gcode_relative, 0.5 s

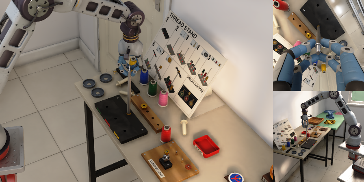R 464 -562 241, 1 -1 -100, 35 94 0, 7, tips 18 -12 146, 18 11 146, -18 5 143, -18 -4 143. Camera -892 -281 1363, 73 -17 -66, -20 -98 3

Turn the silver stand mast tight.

G91 G1 X-15.7 Y-10.3 Z-0.4 A0.5 B0.0 C-64.4 S0.0
M100 (thumb) -0.1 1.3 -1.2
M100 (index) 0.0 -1.6 -2.2
M100 (middle) 0.0 -1.5 -2.2
M100 (ring) 0.0 2.0 -2.1
